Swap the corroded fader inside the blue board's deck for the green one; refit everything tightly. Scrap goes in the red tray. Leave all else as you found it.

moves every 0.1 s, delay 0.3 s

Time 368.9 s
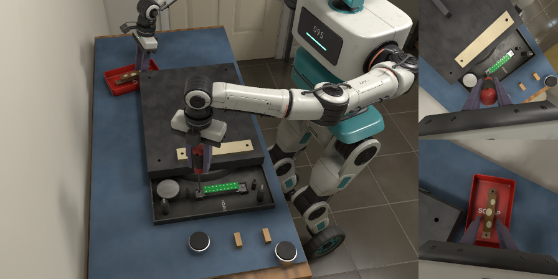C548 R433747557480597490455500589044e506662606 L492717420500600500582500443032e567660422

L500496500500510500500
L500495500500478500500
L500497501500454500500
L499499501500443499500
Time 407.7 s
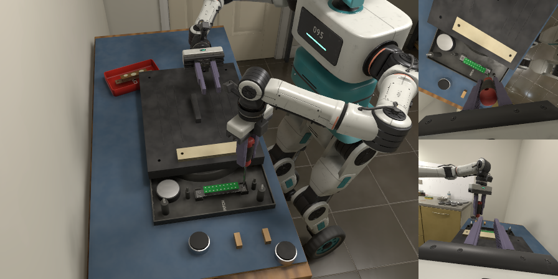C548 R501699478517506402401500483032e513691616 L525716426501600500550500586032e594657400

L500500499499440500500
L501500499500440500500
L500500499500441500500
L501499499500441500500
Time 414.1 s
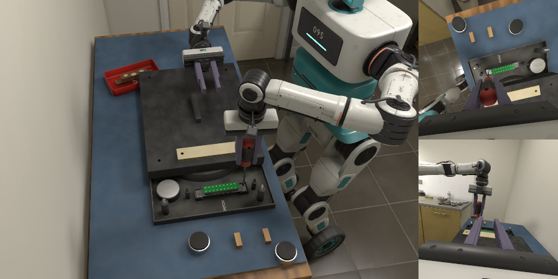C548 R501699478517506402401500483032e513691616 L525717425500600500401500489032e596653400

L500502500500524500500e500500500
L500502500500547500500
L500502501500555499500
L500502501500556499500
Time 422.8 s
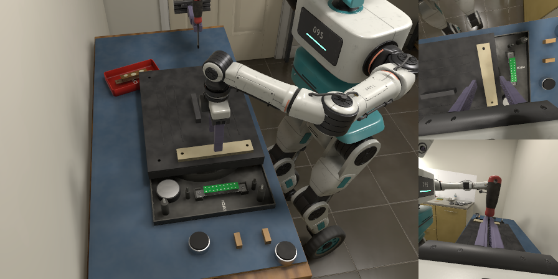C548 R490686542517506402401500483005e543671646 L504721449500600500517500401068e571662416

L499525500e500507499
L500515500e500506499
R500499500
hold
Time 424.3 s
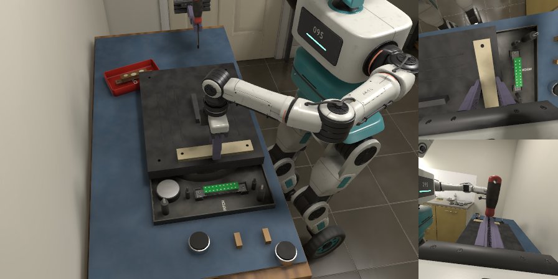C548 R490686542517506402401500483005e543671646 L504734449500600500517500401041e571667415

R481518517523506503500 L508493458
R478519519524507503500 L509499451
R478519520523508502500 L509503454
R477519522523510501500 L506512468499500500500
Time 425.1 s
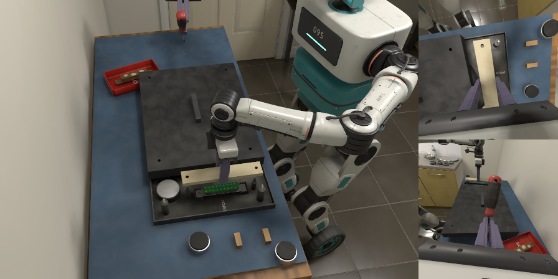C548 R474701557498564423400500503005e540671645 L509733423500600500517500401041e582668406

R473521529523517496500e478507486 L500513501e500506500
R472521530522520494500e476506483 L500509501e501505501
R472521532520523492500e475507480 L500505500500500500518
R471521533519526491500
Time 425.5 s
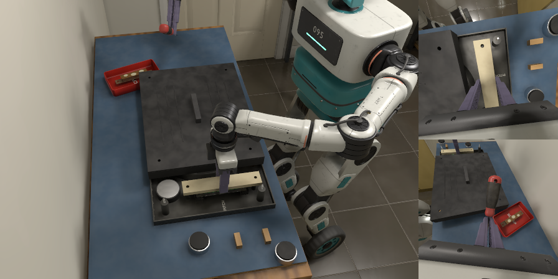C548 R462710569487586451403500526005e532675639 L508741423500600500517500401041e582671406

R470523534518528490500 L500501500
R469524535515532489500
R470524534512535489500
R473521530509533490500
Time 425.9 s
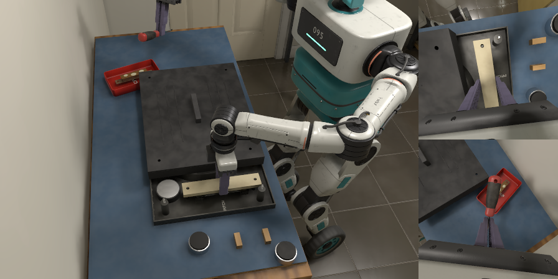C548 R449719583488598482420501560005e520678629 L508742423500600500517500401059e581672406

R478517524506527493500
R487510514503517497500
R495504506502507499500
R499501502
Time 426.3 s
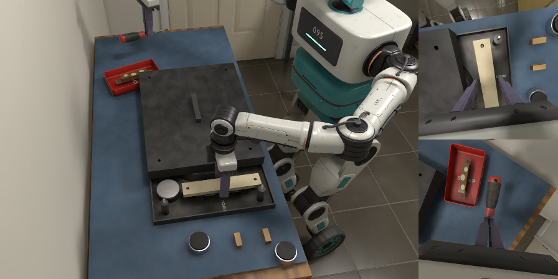C548 R438728596499600499457501590005e509678614 L508742423500600500517500401059e582672406

hold
hold
hold
hold
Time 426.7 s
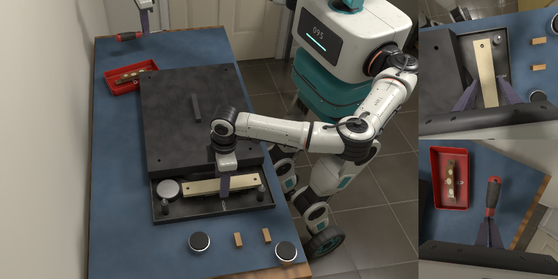C548 R437729598500600501463500593005e508678612 L508742423500600500517500401059e582672406

R500512500 L500485501500499500500
R500525500 L499471505500497500491
R500534500 L494473522500486500500
R500536500 L489483539500475500500
R500530500 L486489548500469500500
R500521500 L486491550500468500500
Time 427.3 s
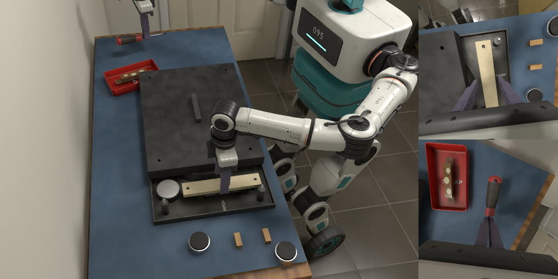C548 R437736598501600501463499593005e509681613 L508734425500600500521500402059e580668407

R500515500 L486492550501468500500
R500513500 L486492550501468500500
R500509500 L486491550500468501500
R500504500499500500525 L486491550500467501500
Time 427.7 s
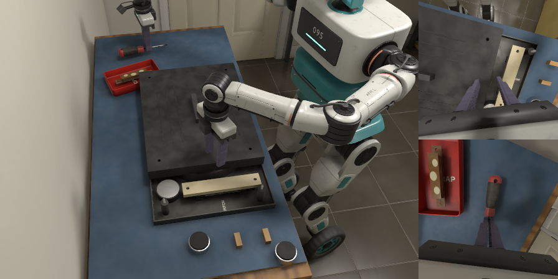C548 R437748598500600501463500593005e510685613 L502730446500600499562499422050e570665418

R500501500 L486491550501467501500
L486491550501468500500
R500500500 L486491549500468500500
L487492547500470501500
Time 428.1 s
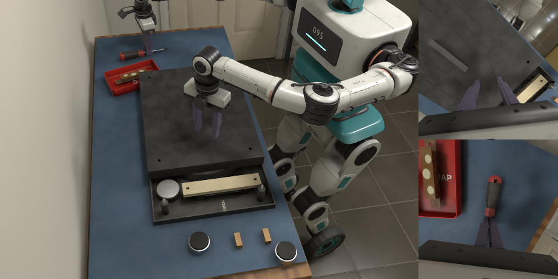C548 R437751598500600500462500593005e510686613 L496726467500600499592500460050e560663432

L489494537500476501500
L492496525501483501500
L496498513501491501500
L498499505500497500500
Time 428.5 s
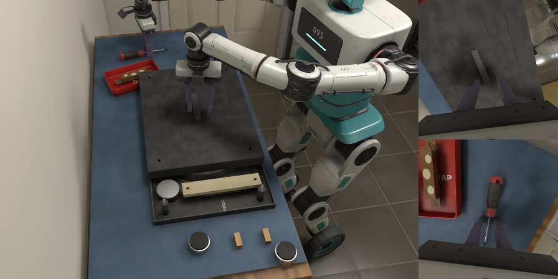C548 R437751598500600500463500593030e510686613 L491722488500600499600500504050e554661451

L499499501500499500500
hold
hold
hold
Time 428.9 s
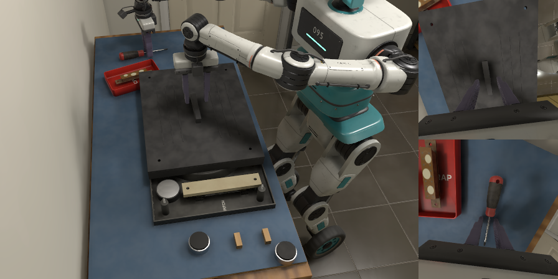C548 R437751598500600500463500593030e510686613 L489721493500600500599500517050e553661455

hold
L499511500502500500500
L499522500503500501500
L499525499
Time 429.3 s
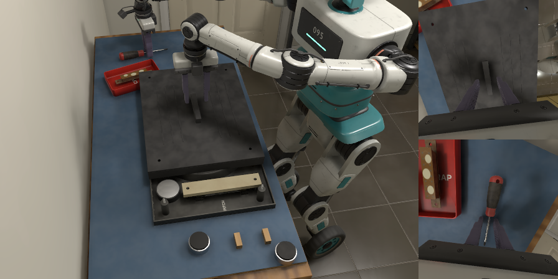C548 R437751598500600500463500593030e510686613 L489721493500600500599500517050e553661455

L499521500501500500500
L500513501
hold
hold
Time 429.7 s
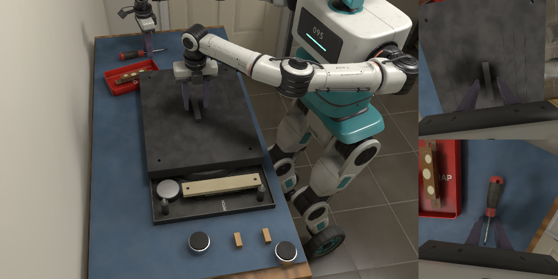C548 R437751598500600500463500593030e510686613 L488731493499600503599500517050e553666452

L500499499500500500460
L500500500500500500460
L500501500500500500460
L500501500500500500472
hold
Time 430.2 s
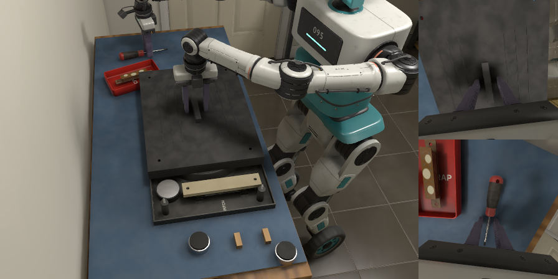C548 R437751598500600500463500593030e510686613 L488732493500600503599500517047e553666452

hold
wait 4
R500490500 L500487500
R500479500 L501473498
R500469500 L501464491
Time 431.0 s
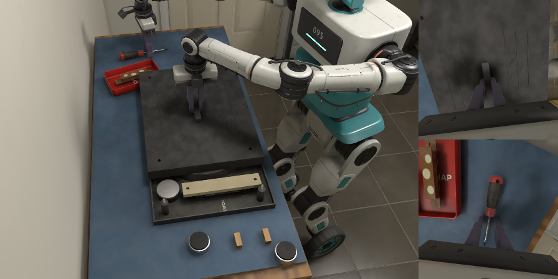C548 R437751598500600500463500593030e510686613 L488732493499600503599500517018e553666452

R502464500 L503462483
R501460500 L505475470499500501500
R500459500 L507488463
R501464499 L508496459499500499500
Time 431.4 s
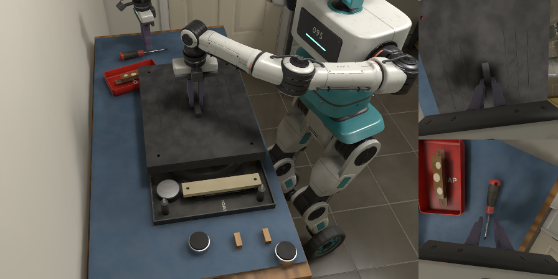C548 R437739598500600500463501593030e509682614 L489721489500600503599500517018e554661450

R501473499 L508495460499499499500
R501485501 L509496460e512497473
R501494501 L508498462498499500500e513498475
L506506470e509502482
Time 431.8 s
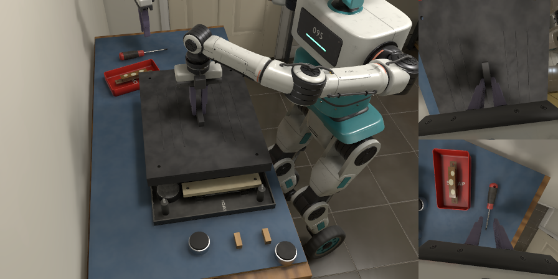C548 R436724597500600500463501593030e508676612 L492719472500600502599500516018e559660437

L504515482e507507487
L502521492e504510492
L501519498e501508497
L501511501e499505500
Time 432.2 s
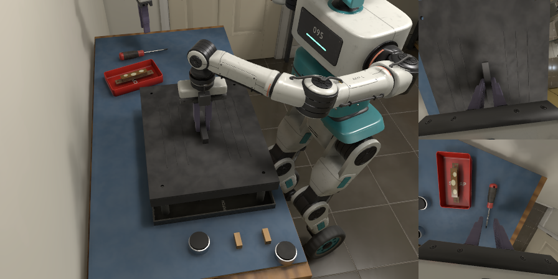C548 R437723597501600500463500593030e508675612 L495723459500600500599500517018e563661428

Le500502500
L500496501
hold
hold
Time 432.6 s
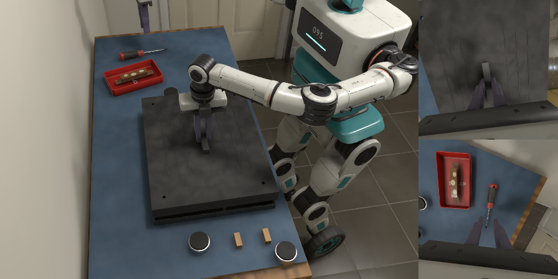C548 R437723597501600500463500593030e508675612 L495731459500600500599500517018e563665427

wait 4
L501495500
R501499501
hold
L501495501
hold
hold
L500496500
L500498501500501500500
L500500501
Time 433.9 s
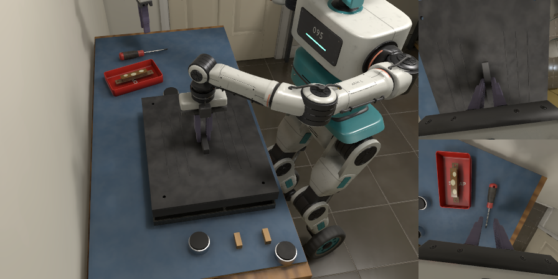C548 R437722598501600500463500593030e508675612 L495730459500600500599500517018e563665427

L501502501
L501502500
L501501500
L500501500
L500501501
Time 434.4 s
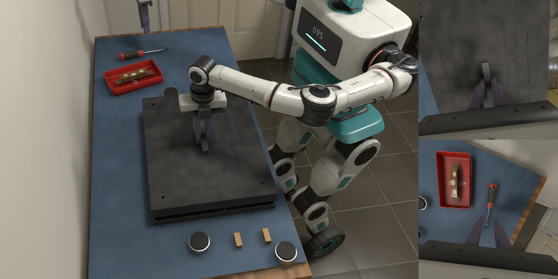C548 R437722598501600500463500593030e508675612 L495732459500600500599500516018e563666427

L501501501
L501504500500500500526
L501503500
hold
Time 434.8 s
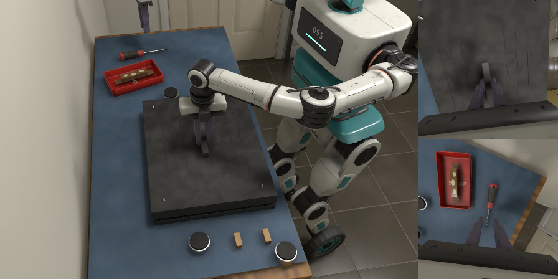C548 R437723598501600500463500593030e508675612 L494735459500600500599500516018e563667427

L501501500
hold
hold
hold
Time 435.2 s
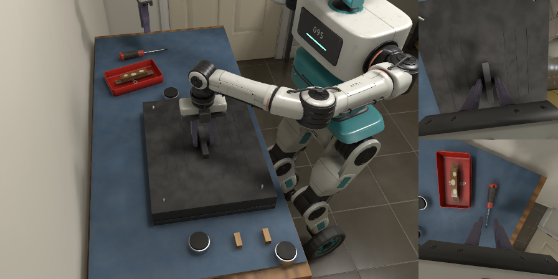C548 R437722598500600500463500593030e508675612 L495735459500600500599500516044e563667427

hold
hold
hold
L500501500
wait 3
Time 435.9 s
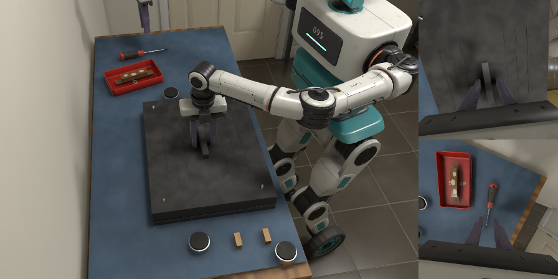C548 R437722598500600500463500593030e508675612 L495736459500600500599500516044e563668427

R505501488500489500540 L501484497500497500540
R510502476500477500540 L505471492500492500500
R515502465500466500540 L515477477500478501500
R518502458500459500540 L525492461500463500500
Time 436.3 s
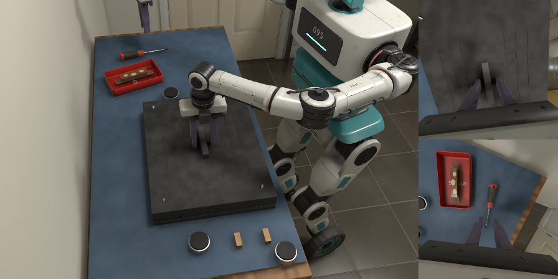C548 R437723596500600500457500590030e508675612 L495734459500600500598500518044e563667427

R520503454500456500540 L530499453500455500500e534493462
R520503454500456500531 L531499453500453500500
R520503454500456499500 L531498454500453499500
R519503454500456499500 L531499453500454499500
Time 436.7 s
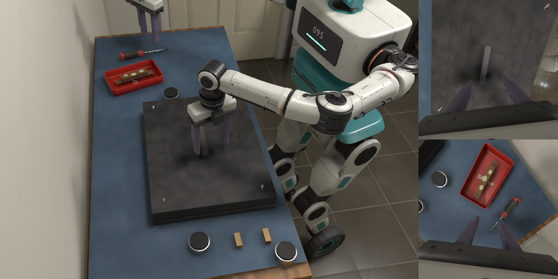C548 R445724578500600501414499552071e508678613 L504728444499600500579501561084e573663414

R519503454499455499500e493497486 L531500453500454500500
R519503454499455499500e494496486 L530499453500454500500
R519503454499455500500e493498483 L530498453500454500500
R519507455499455500500 L531499453500454499500
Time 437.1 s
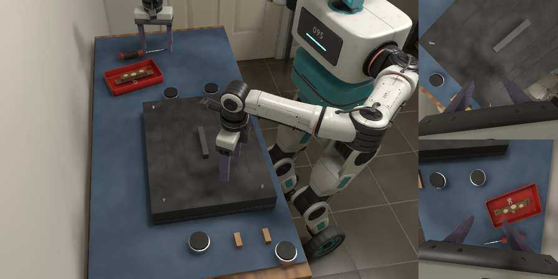C548 R453725559500600501401500487084e506679608 L518728424499600500521500598084e590662401

R517515459500453500500 L531499453500454499500
R515524464500453499500 L530499454500454500500
R511528473500459499500 L530499454500453500500
R507527483499469500500 L530501454500453500500
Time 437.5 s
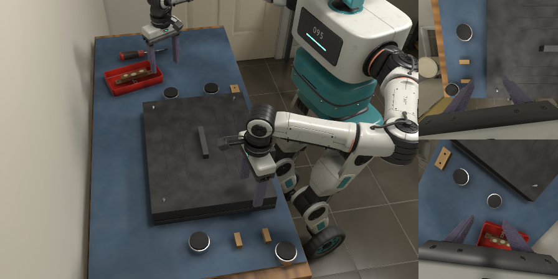C548 R461729539499600500432500426084e503679599 L531727403500600500453500588084e606662394

R504517492499482500500 L529509456500451499500e526502496
R501506497500493500500 L526519460500450499500
R500501499 L519527469500456500500
L513530480499466500500
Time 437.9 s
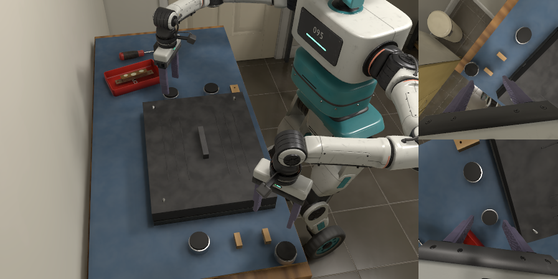C548 R465739531500600500473500404084e502684595 L544729383500600500406500535084e619664391

L506520490499480500500
L501507497500492500500
L500501500
hold
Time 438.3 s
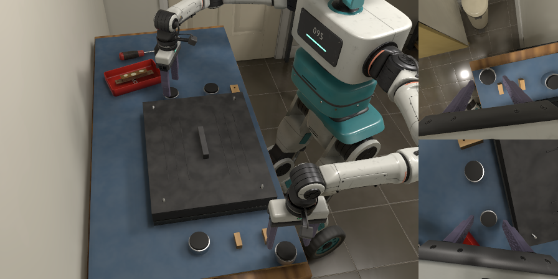C548 R465739531500600500475500403084e502684595 L550739374500600500401500484084e623668390

hold
hold
L500500500
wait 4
R499500500
hold
hold
hold
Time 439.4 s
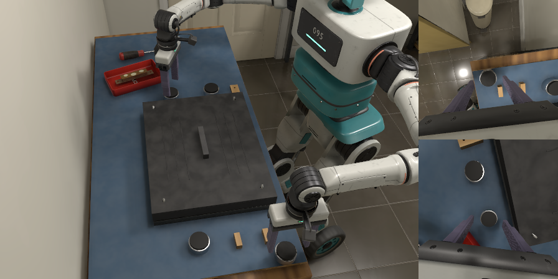C548 R465740531500600500474500403084e502684595 L550740374500600500401500483084e623668390

R499512499 L500511500
R498523499 L500523500
R498527499 L500527499
R499523500500500500464 L500523499499500500464
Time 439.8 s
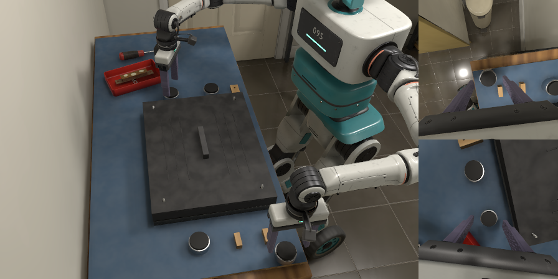C548 R464741531500600500474500403084e502684595 L550741374500600500401500483084e623668390

R500513500 L501514500
R500505500
hold
hold
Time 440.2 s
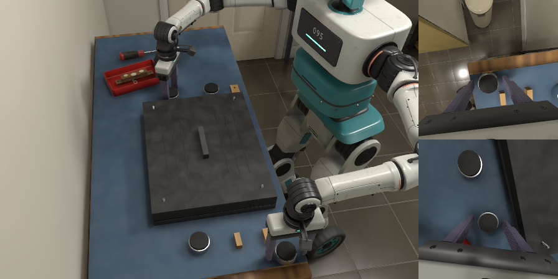C548 R464751531500600501474501403070e503688594 L550751374500600499401500483084e623671390

L499500500
hold
hold
hold
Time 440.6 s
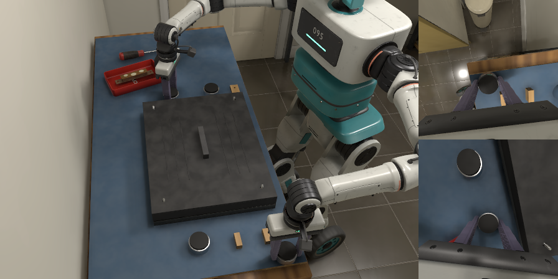C548 R464751530500600501474501403057e503688594 L550751374500600499401500483057e623671390

R500485500499495500500 L500486500501497500500
R500468500499489500500 L500471500501493500500
R497454497500485500500 L500458502500490500500
R494452492501483500500 L498455506500488500500
R483465479500481500500 L490464518500487500500e494484502
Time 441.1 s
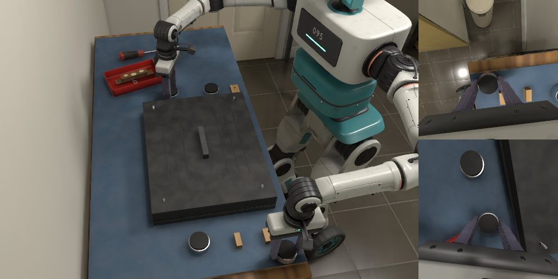C548 R464744530500600500482500402057e502686595 L550745374500600500402500478057e623670390

R473483467500481500500 L482478531500487499500
R468496462500483500500 L479490537500488499500
R468500462500485501500 L479498538500489500500
R474501468500487502500 L481501537501490500500
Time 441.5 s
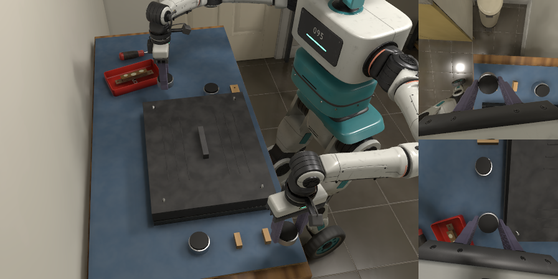C548 R457729522501600500510500400057e499677582 L546730381500600499408499460057e621664391

R479501476500490502500 L482501534501491500500
R483502481500493502500 L482500533501491500500
R489501488500496501500 L480500536500491500500
R495500495500498501500 L479501540500490500500
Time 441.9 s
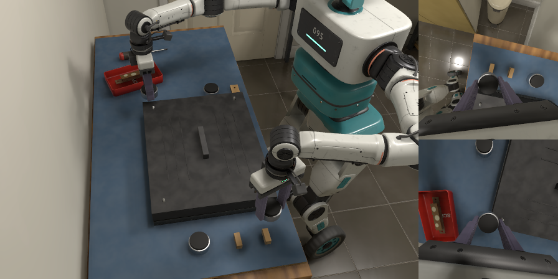C548 R446730509501600500529500404057e501672557 L537729397500600500416500446057e612663392

L481501536500491501500
R499501501 L485500528500493501500
L492500516501495500500
L497500506501498500500
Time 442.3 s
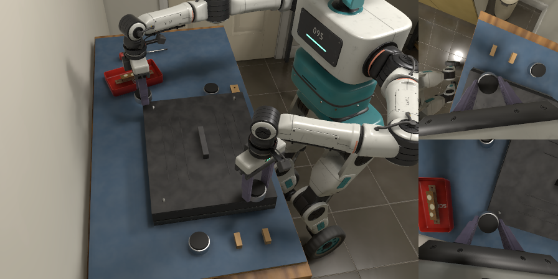C548 R443730505500600500533500406057e504670548 L529730413500600499424500435057e602662396

hold
hold
hold
hold
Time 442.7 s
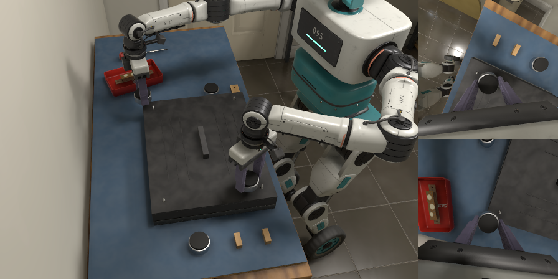C548 R443730505500600500533500406057e504670548 L527730417500600500427500432057e599661397

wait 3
R508500494500494500500 L510501501500497500500
R516501488500489500500 L520502501500495500500
R520502487500487500500 L524502501500495500500e520497493
R519502488500488500500 L522501502500495500500
R512502492500492500500 L514501502
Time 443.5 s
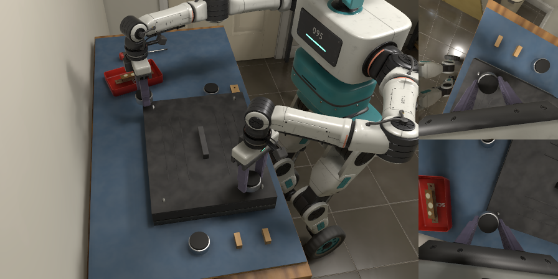C548 R446730503500600500540500409057e503672551 L531731417500600500429500429057e603662395

R504501497 L506501500
R500502499500499499500 L501502499
R500503500 L500504500
R501504500 L500505500
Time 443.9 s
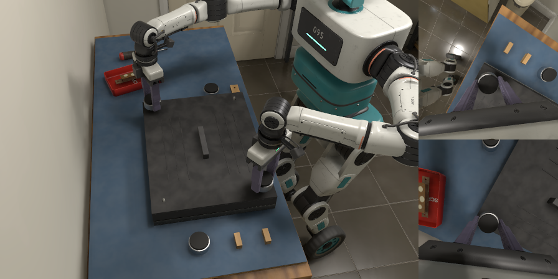C548 R452731499500600500551501414057e502673554 L537731418499600500433499426057e609661393

R500505500 L500505500500499500500
R500507500 L500506500
R500507500 L500507500500500500500
R500504500
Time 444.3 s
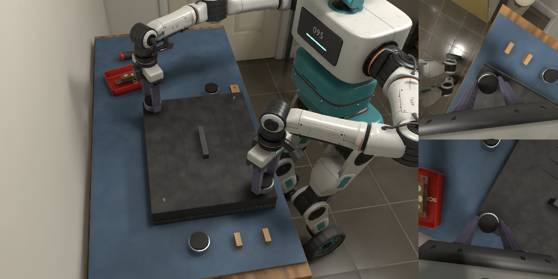C548 R452733499500600500552500414057e502674554 L537733418500600500433500426057e608662393

L500501500
hold
hold
R500501500500525500500 L500501500500525500500
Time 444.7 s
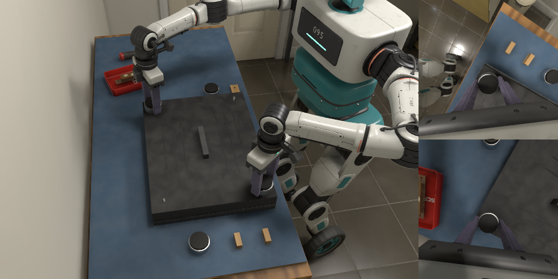C548 R452735499500600500552500414057e502675554 L537735418500600500433500426057e608663393

R500501500500550500500 L500501500500550500500
R500501500500559500500 L500501500500559500500
R500501499500559501500 L500501500500560500500
R500501499500560501500 L500501500500560500500e500500500
R500501499500560500500 L500501500500560500500
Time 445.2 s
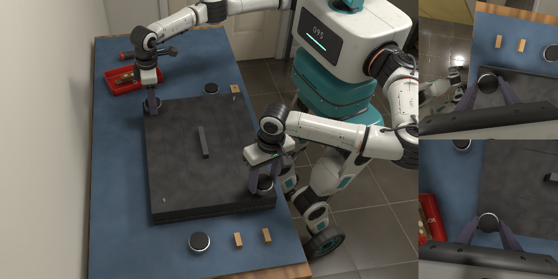C548 R452735500500600500496500400057e502675554 L537735418500600500403500475057e608664393

R500501499500560500500 L500501500499560500500
R500501498500560500500 L500501500499560500500
R500501498500560500500 L500501500500560500500
R499501498500560500500 L501501500500560500500e501499500
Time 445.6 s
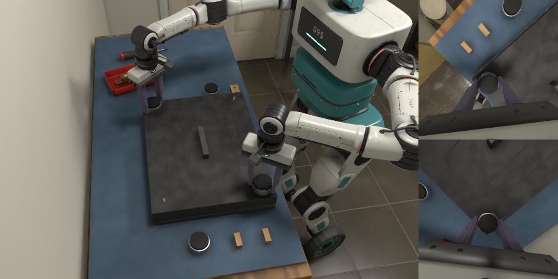C548 R452735500500600500419500441057e502676554 L537735418500600500420500560057e608665393

R499501498500559500500 L501501500500560500500
R499501498500560501500 L501501500500560499500
R499501498500560501500 L501501500499560499500
R498501498500560501500e502506499 L501501499499560500500
